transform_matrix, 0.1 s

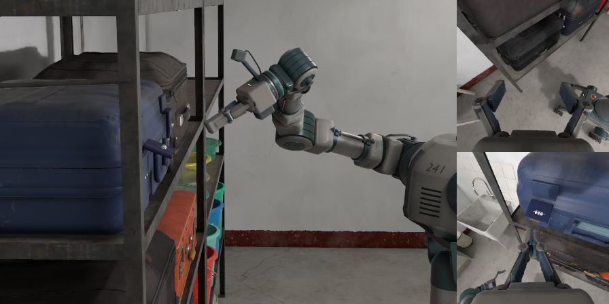R 610 104 1529, 85 15 -50, 18 -98 1, 0. L 494 294 989, 47 -64 -61, -83 -55 -7, 96. Camera 871 1578 1779, -19 -96 -20, -98 20 0
right matrix: 0.490 0.176 0.854 0.610 0.094 -0.984 0.149 0.104 0.866 0.007 -0.499 1.529; gripper: 0.000
left matrix: 0.286 -0.834 0.471 0.494 -0.541 -0.547 -0.639 0.294 0.791 -0.072 -0.608 0.989; gripper: 0.096

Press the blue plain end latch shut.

right matrix: 0.484 0.180 0.856 0.614 0.092 -0.984 0.155 0.120 0.870 0.004 -0.493 1.532; gripper: 0.001
left matrix: 0.285 -0.834 0.472 0.494 -0.542 -0.547 -0.638 0.294 0.791 -0.074 -0.608 0.989
